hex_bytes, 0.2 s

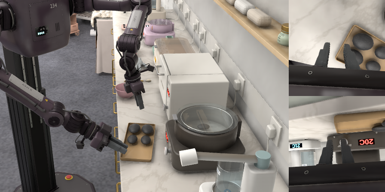R -66 808 1148, 86 51 -7, 9 0 100, 15. L -8 773 1429, 23 97 -2, 32 -9 -94, 28. Camera 865, 1 45 89, 100 -1 0

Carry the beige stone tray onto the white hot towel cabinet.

800800800800800800DC47EE8B786680D8289C9BF9
